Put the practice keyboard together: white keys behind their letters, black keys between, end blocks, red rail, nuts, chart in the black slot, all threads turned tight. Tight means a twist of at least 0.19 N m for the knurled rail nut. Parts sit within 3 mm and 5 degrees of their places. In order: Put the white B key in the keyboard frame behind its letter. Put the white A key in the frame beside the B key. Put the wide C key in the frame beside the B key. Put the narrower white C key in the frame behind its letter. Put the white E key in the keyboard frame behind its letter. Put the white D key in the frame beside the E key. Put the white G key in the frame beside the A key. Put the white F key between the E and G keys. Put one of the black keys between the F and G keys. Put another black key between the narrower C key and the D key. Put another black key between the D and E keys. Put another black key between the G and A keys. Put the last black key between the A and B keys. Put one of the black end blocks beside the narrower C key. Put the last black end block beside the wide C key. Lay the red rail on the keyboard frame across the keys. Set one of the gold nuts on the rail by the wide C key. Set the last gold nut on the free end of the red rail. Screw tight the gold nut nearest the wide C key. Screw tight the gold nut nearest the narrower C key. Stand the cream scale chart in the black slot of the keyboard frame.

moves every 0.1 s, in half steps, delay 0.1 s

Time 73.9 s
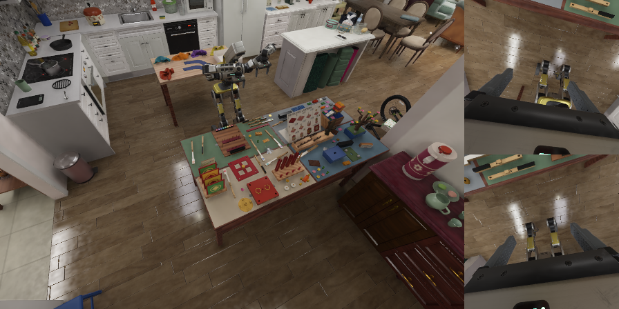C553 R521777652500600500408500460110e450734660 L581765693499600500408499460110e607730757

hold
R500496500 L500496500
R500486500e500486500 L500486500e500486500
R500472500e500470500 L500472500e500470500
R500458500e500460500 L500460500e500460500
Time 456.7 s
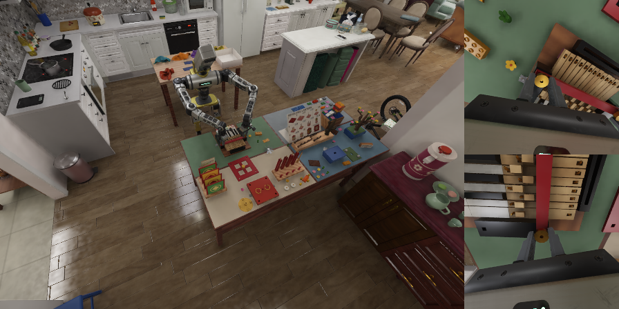C553 R485833528500600500558500419026e422763559 L537833551500600499418499443026e553758619

R500500500500586500500 L498500501503592498500e496494493
R500500500500598500500 L498500501503604498500
R500500500500596500500e500496500 L498500501502600499500
R500500500500574500500 L498500501501576497500
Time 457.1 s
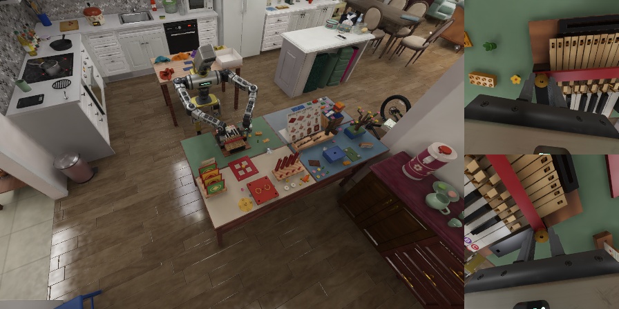C553 R485833528500600500499500400026e422763559 L537833551499600500400499507026e553758619

R500500500500548500500 L498500501501550497500
R500500500500536500500 L498500501501538497500
R500500500500532500500 L498500501501536497500
R500500500500532500500 L498500501501536497500
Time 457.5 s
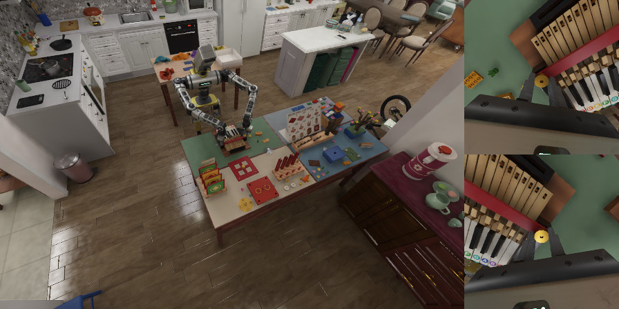C553 R485833528500600500462500407026e422763559 L537833551499600500411500545026e553758619

R500500500500538500500 L498500501501540497500e499494498
R500500500500562500500 L498500501501564497500
R500500500500586500500 L498500501501590497500
R500500500500598500500e499494498 L498500501502604499500e496496498
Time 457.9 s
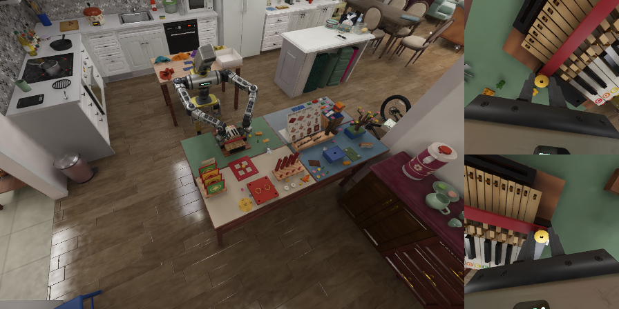C553 R485833528500600500429500429026e422764559 L537833551500600500437500577026e553758618

R500500500500600500500 L498500501502608499500
R500500500500600500500 L498500501502606499500
R500500500500600500500 L498500501502602499500
R500500500500600500500 L498500501502586499500e498496497
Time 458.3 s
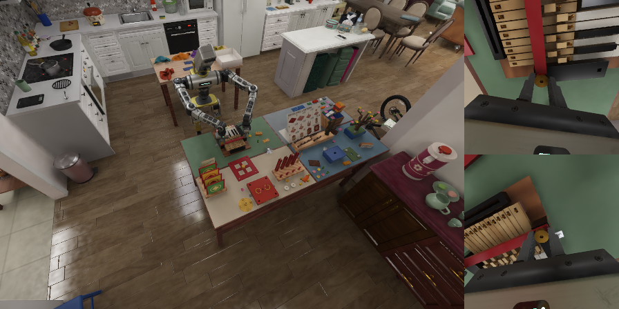C553 R485834528500600500400500497026e422763559 L537833551500600500511500599026e553758618

R500500500500600500500 L498500501502568499500
R500500500500596500500 L498500501502560499500
R500500500500586500500e502494499 L498500501502556499500
R500500500500560500500 L498500501502542499500
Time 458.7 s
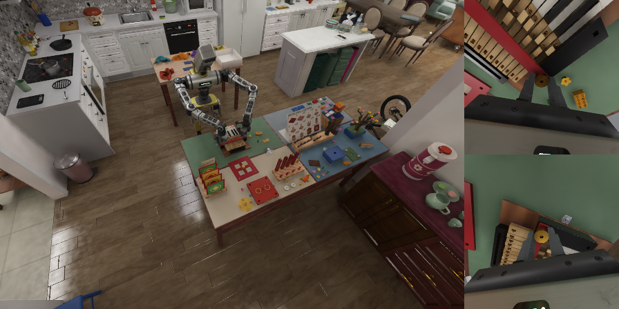C553 R485834528500600500423500564026e422763559 L537833551500600500559500581026e553758619

R500500500500534500500 L498500501502526499500
R500500500500520500500 L498500501502520499500
R500500500500518500500 L498500501502518499500
R500500500500518500500 L498500501502518499500
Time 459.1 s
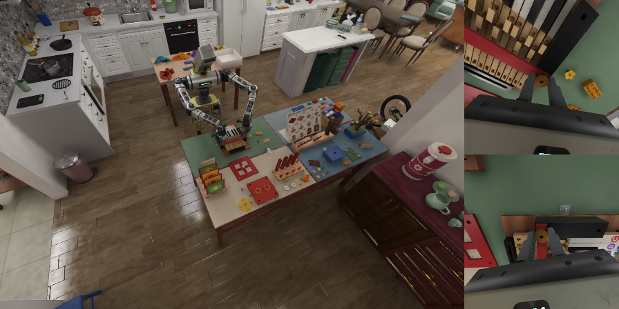C553 R485834528500600500443500582026e422763559 L537833551500600500575500566026e553758619

R500500500500520500500 L498500501502522499500
R500500500500532500500 L498500501502536499500e498494497
R500500500500546500500 L498500501502548499500
R500500500500554500500 L498500501502556499500
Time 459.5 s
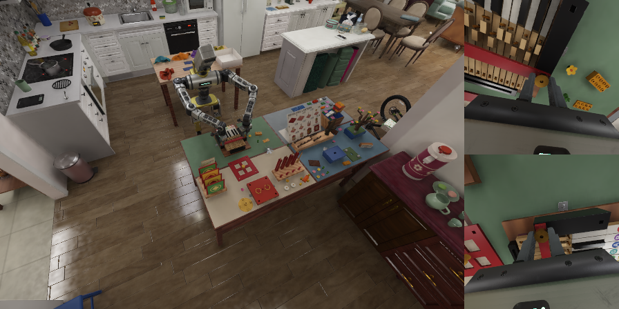C553 R485834528500600500461500592026e422763559 L537833551500600500588500547026e553757619

R500500500500552500500 L498500501502554499500
R500500500500538500500 L498500501502540499500
R500500500500526500500 L498500501502526499500
R500500500500520500500 L498500501502520499500
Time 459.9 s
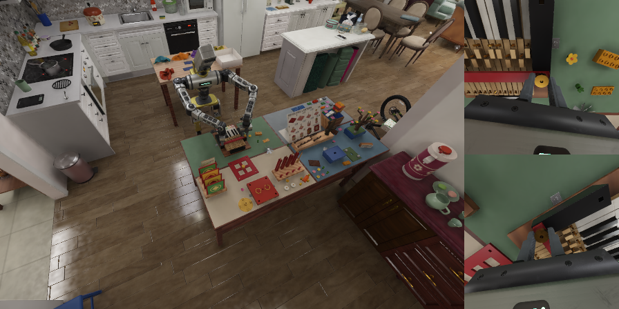C553 R485834528500600500494500600026e422764559 L537833551500600499599500514026e553758619

R500500500500518500500 L498500501502520499500
R500500500500518500500 L498500501502520499500
R500500500500516500500 L498500501502516499500
R500500500500510500500 L498500501502510499500
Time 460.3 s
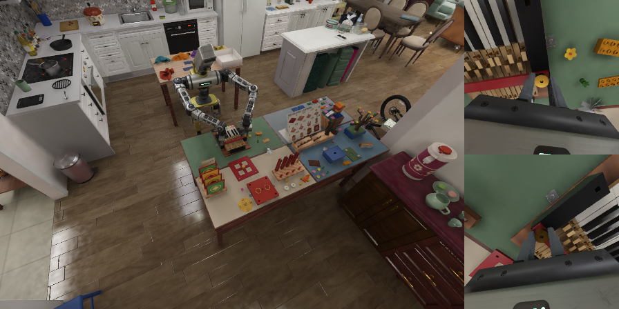C553 R485834528500600500508500600026e422764559 L537833551499600500600501499026e553758619

hold
hold
R500500500500458500510e502494499 L498500501502454499510e497492495
R500500500500416500508 L498500501502410499508
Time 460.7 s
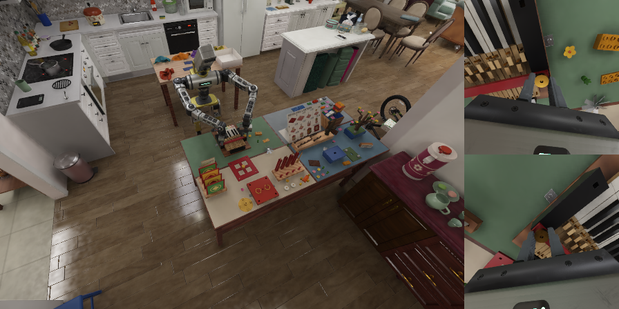C553 R485834528500600500507500600026e422763559 L537833551499600500600501500026e553758619

R500500500500398500500 L498500501502394499500
R500500500500392500500 L500500500501390497500
R500500500500390500500e500496500 L500502500499388498500e500498496
R500500500500390500500 L500500500500390500500
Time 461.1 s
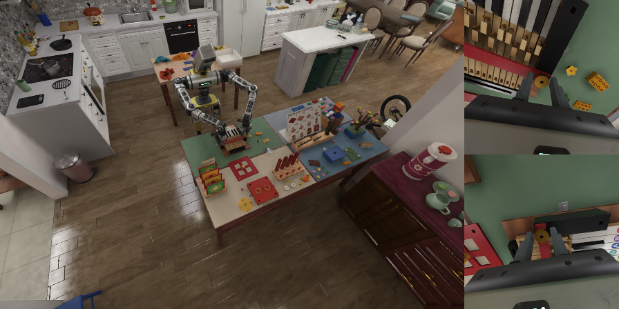C553 R485834528500600500435500576034e422763559 L536833551501600500569499572034e553758618

R500498500500390500500 L502498499498390501500
R500500500500390500500 L500500500500390500500e499500498
R500500500500388500500 L501502502500390500500
R500500500500388500500e500494500 L500500500499390498500
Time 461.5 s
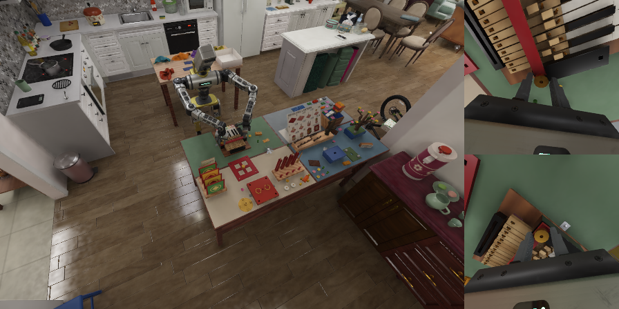C553 R485833528500600500400500503034e422763559 L536833551500600501494499600034e553758618

R500500500498390501500 L501500502499388498500
R500500500498390501500 L500500500498390501500e501500502
R500502500501390502500 L500500500498390501500
R500500500500390500500 L500498500500390500500
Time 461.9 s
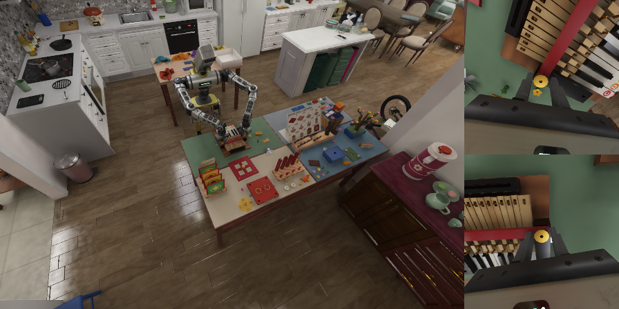C553 R485833528500600500431500428034e422763559 L536833551500600500422500562034e553758619

R500500500500390500500 L500500500500390500500e499498498
R500500500500390500500 L500500500500390500500
R501500502500390500500e502494499 L500500500499390498500
R500500500500390500500 L500500500499388498500
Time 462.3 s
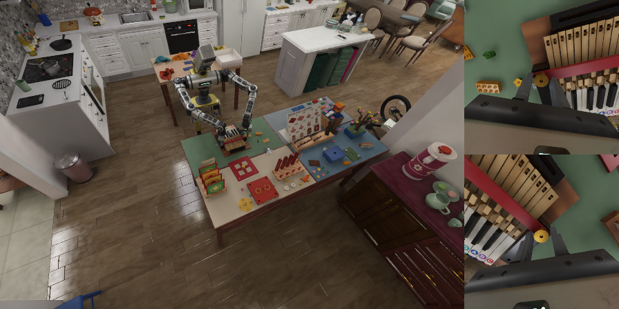C553 R485834528500600500507500400034e422763559 L536833551500600501401500484034e553758618

R499500498498390501500 L499500498498388501500e501496502
R500500500500396500500 L500500500498398501500
R500500500500436500500 L500500500500436500500
R500500500500478500500
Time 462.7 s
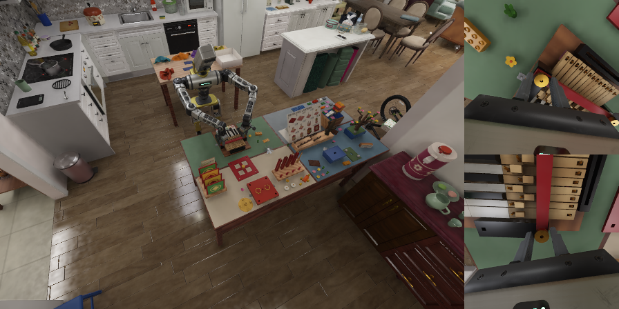C553 R485833528500600500574500433034e422763559 L536833551500600500440500420034e553758618

L500500500
hold
R500500500500504500466 L500500500500504500466
R500500500500524500500 L500500500500524500500
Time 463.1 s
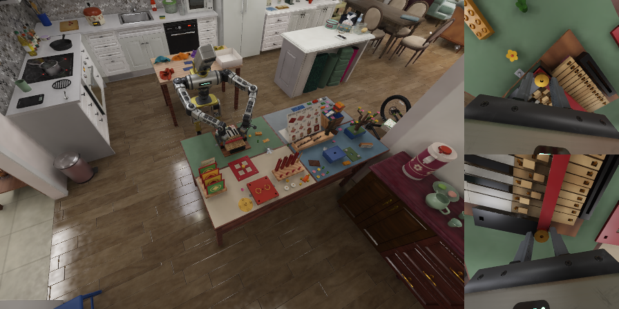C553 R485833528500600500577500436034e422763559 L536833551500600501443501418034e553758618

R500500500500546500500 L500500500500546500500
R500500500500556500500 L500500500500556500500
R500500500500558500500e502494499 L500500500500558500500
R500500500500558500500 L500500500500558500500
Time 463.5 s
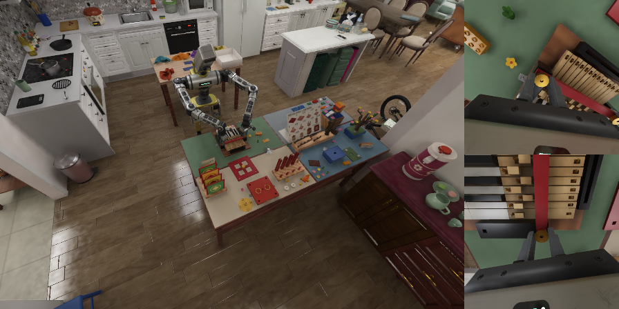C553 R485833528500600500551500414025e422763559 L536833551500600500419500441026e553759619

R500500500500554500500 L499500498500554500500e499494498
R500500500500540500500 L499500498500540500500
R500500500500526500500 L499500498500526500500
R500500500500520500500 L499500498500520500500
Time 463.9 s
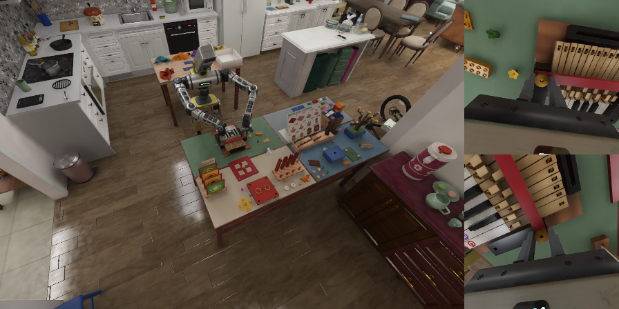C553 R485834528500600500519500402025e422763559 L536833551500600500404500472026e553758619

R500500500500520500500 L499500498500520500500
R500500500500520500500 L499500498500520500500
R500500500500518500500 L499500498500518500500
R500500500500518500500 L499500498500518500500
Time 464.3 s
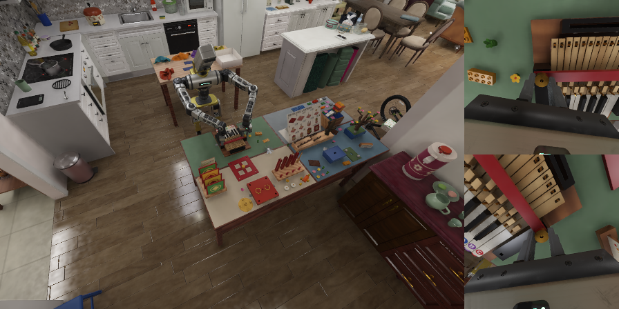C553 R485834528500600500504500400025e422763559 L537833551500600500401500487026e553758619

R500500500500518500500 L499500498500518500500
R500500500500518500500 L499500498500518500500
R500500500500520500500 L497500499502518499500
R500500500500520500500 L497500499502520499500
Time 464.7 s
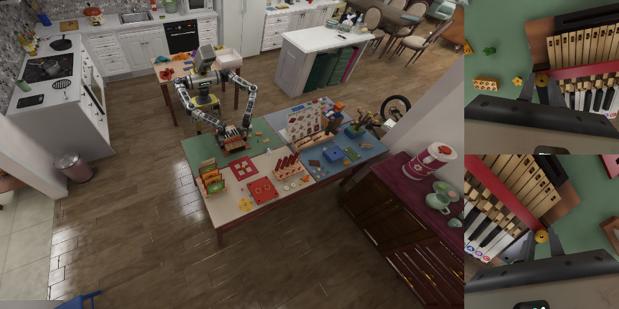C553 R485834528500600500490500401025e422763559 L537833551500600500400500501026e553758619

R500500500500522500500 L497500499500522500500
R500500500500534500500 L497500499500534500500
R500500500500546500500 L497500499500546500500
R500500500500540500500 L497500499500540500500e499494494
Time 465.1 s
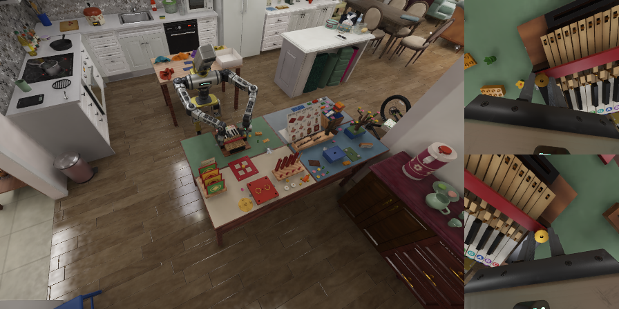C553 R485834528500600500468500405025e422763559 L537833551500600500403500524026e553759619

R500500500500526500500e502494499 L497500499500528500500
R500500500500520500500 L497500499500522500500
R500500500500520500500 L497500499500520500500
R500500500500522500500 L497500499500520500500
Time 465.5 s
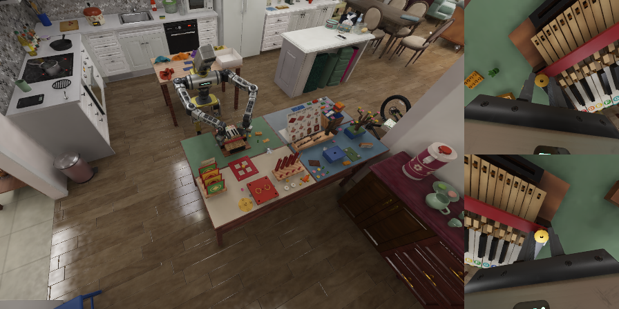C553 R485834528500600500449500414025e422763559 L537833551500600500410500543026e553757618

R500500500500522500500 L497500499500522500500
R500500500500494500500 L500500500500494500500
hold
hold
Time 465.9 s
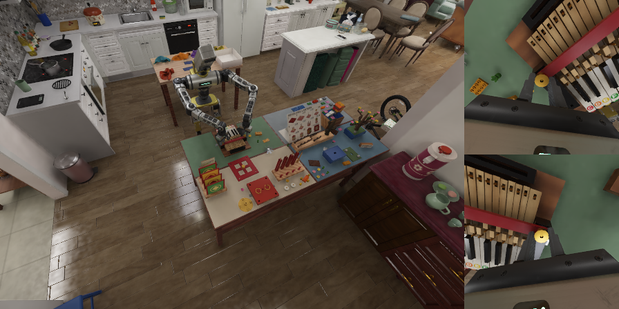C553 R485834528500600500446500416025e422763559 L537833551500600500411500546026e553758618

hold
hold
L500500500500524500500
L500500500500548500500
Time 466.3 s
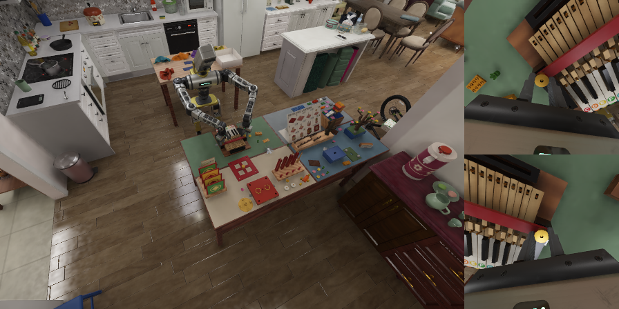C553 R485834528500600500447500415025e422763559 L537833551500600500414500551026e553758619

L500500500500560500500
L500500500500490500500
hold
hold
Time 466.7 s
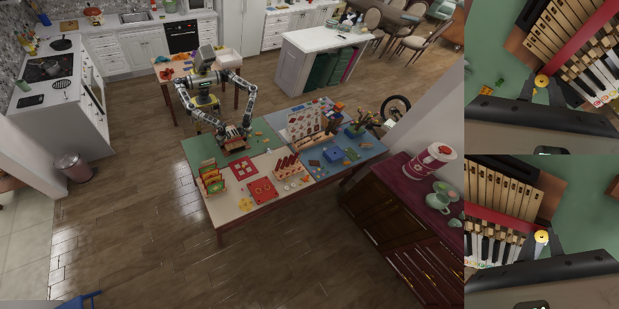C553 R485834528500600500447500415025e422763559 L537833551500600500417500556025e553758619

hold
hold
R500500500500512500500 L500500500500512500500
R500500500500524500500 L500500500500524500500
R500500500500530500500 L500500500500532500500
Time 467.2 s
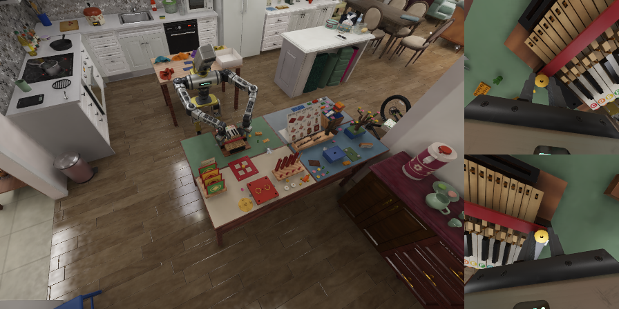C553 R485834528500600500443500418025e422763559 L537833551500600500420500559025e553759619

R500500500500530500500 L500500500500530500500
R500500500500520500500 L500500500500522500500
hold
hold
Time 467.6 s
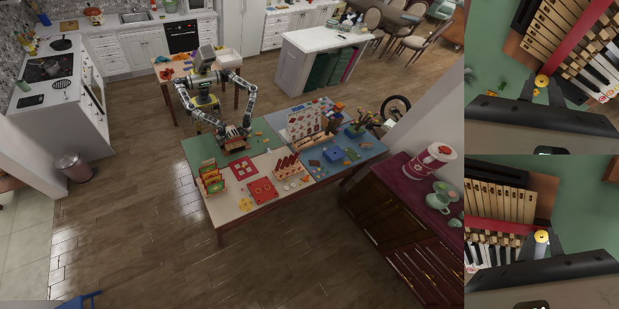C553 R485834528500600500432500427025e422763559 L537833551500600500429500570025e553759619

R500500500500504500510 L500500500500506500510
L500500500500506500509
hold
hold
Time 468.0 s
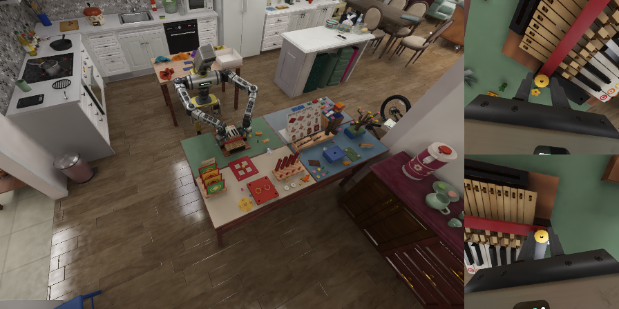C553 R485834528500600500432500427025e422763559 L537833551500600500430500572034e553759619

hold
hold
hold
hold
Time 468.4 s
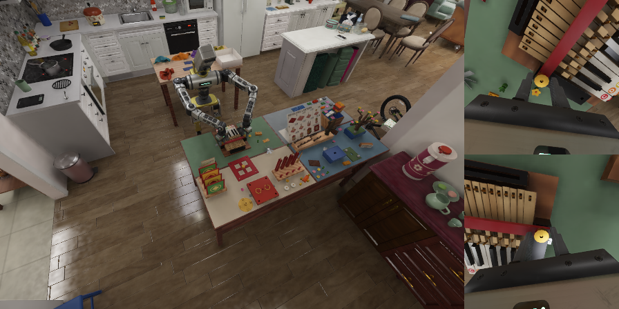C553 R485834528500600500431500428035e422763559 L537833551500600500431500572034e553759619

R500488500 L501486502e503488501
R498472501500502500500 L499470503500498500500e504478500
R484454500500508500500 L497448511500490500500
R465444500500516500500 L497430525500482500500
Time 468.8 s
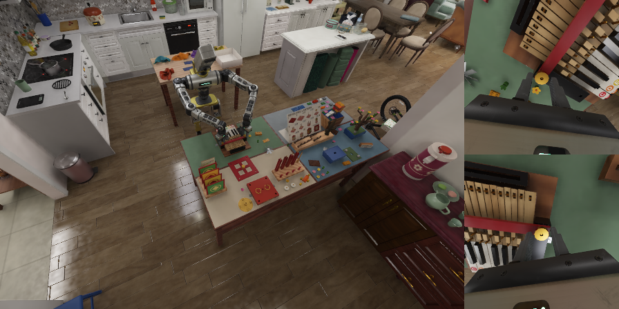C553 R485830528500600500430500429035e419760557 L537829551500600500430500571034e554755620

R435452497500528500500 L495420545500468500500
R410468498500538500500e400472469 L491422566500452500500
R397482499500544500500 L491426578500444500500
R395490500502548499500 L488430582500440500500
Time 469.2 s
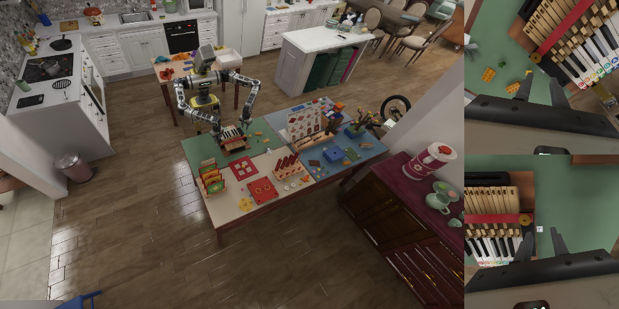C553 R469820527500600499415500447035e399755551 L535812563501600499413501549034e562747632

R394492498502548499500 L488432584501438502500e525468569
R393492497503548501500 L488432584501438502500
R394492498501548502500 L489432583503440501500
R394492498501548502500e406490519 L490436581503442501500
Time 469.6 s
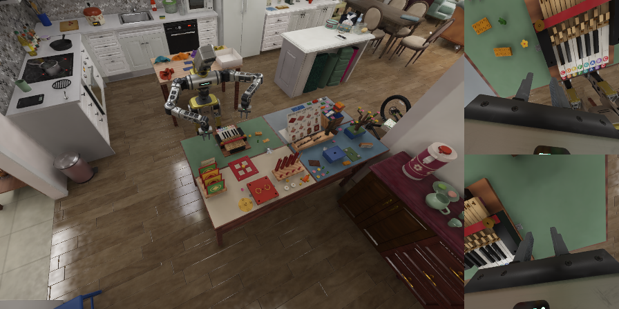C553 R446818527501600500402500482035e376753552 L533797581501600499400501505034e566742647

R394492498501548502500e406484526 L491444571501448502500
R392492499500548500500 L492454556501458502500
R394492498500546500500 L495470538501470502500
R395492496500546500500 L497480523500482500500
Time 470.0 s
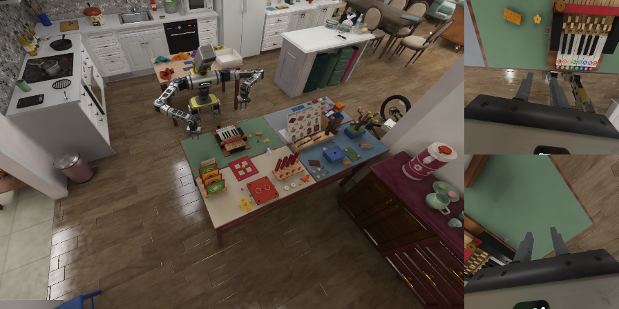C553 R422816526500600499402501518035e355751559 L531785595501600499405500470034e568740657

R394492498501548502500 L499492510502492499500
R394492498503548501500 L499498503
R394492498502546499500
R394492498500546500500
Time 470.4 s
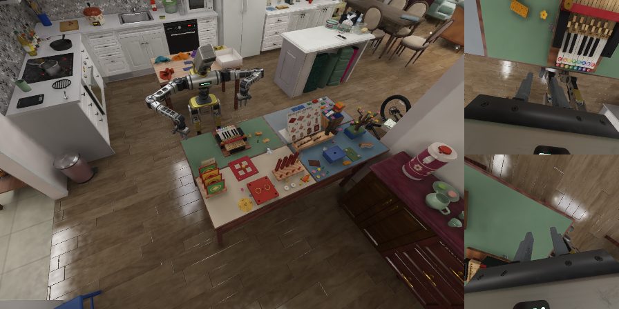C553 R399815526500600500415500552035e339751570 L531783597501600500406501465034e568739658

R394490498501548502500
R394492498501548502500
R394492498500548500500
R396492497500546500500
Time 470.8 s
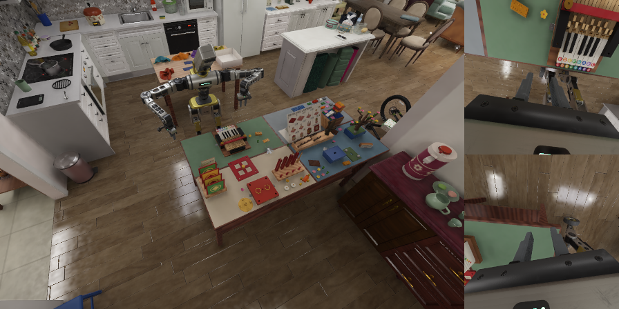C553 R375813525500600500439500579035e328750582 L531784597501600500406501465034e568739658

R409494496500540500500
R426494498501532502500
R448496499499522503500 L500500500
R469498500498514501500
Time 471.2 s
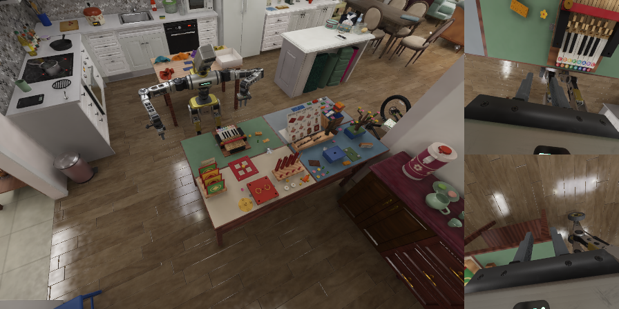C553 R357811525500600500463500593035e324750589 L531784597501600500406501465034e568739658

R486498499
R497498499500502500500
R500500500
hold
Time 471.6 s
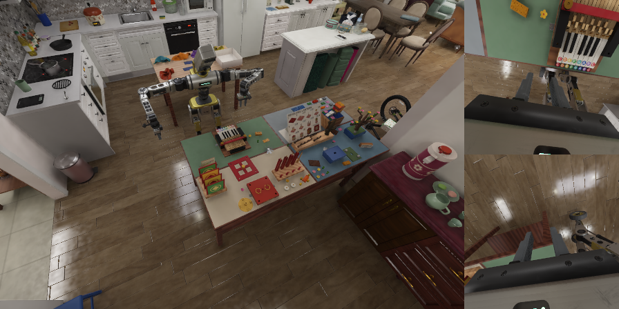C553 R354811525500600500468500595035e324750590 L531783597501600500406501465034e568739658

hold
B500500503
B500500511
B500500522
R503500498 B500500534
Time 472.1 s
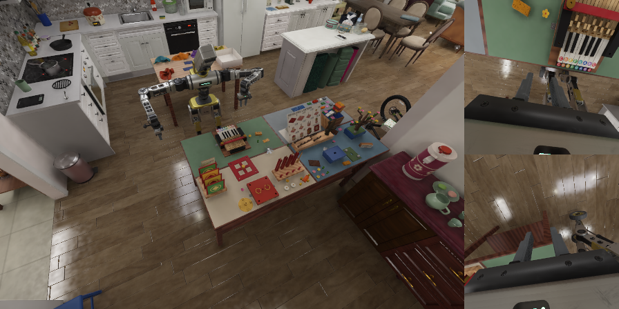C553 R358811522500600500464500593035e326750586 L533783600501600500408501462034e567739662

L501500502 B500500545
B500500554
L501500502 B500500562
B500500568
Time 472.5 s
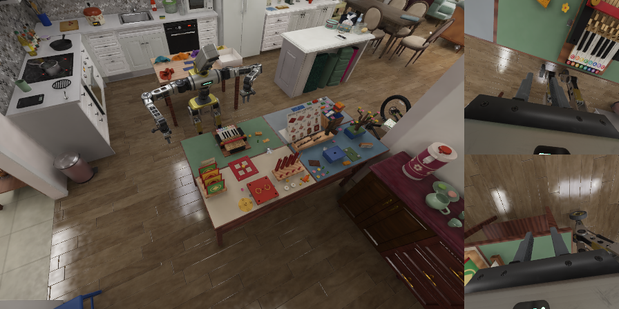C553 R381811511500600500450500587035e339750569 L540783616501600500415501447034e565740683

R503500501 B500500573
B500500576
B500500577
B500500576
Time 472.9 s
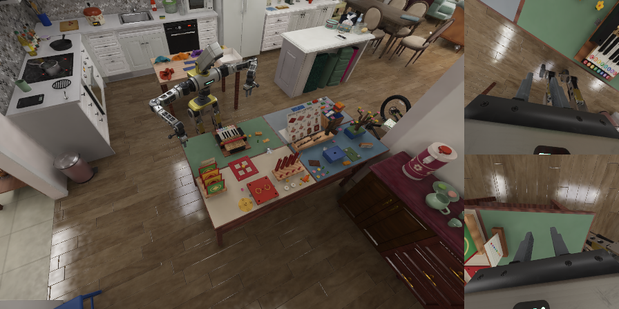C553 R416811502500600500431500573035e361750549 L547783641501600500429501429034e555740712

B500500574
B500500569
B500500562
B500500554
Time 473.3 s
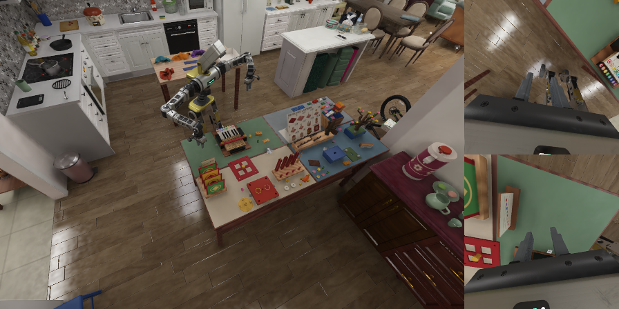C553 R449811501500600500418500557035e386750535 L547784665501600501446501416034e540740735

R499500498 B500500545
B500500535
R497500499 B500500524
B500500512
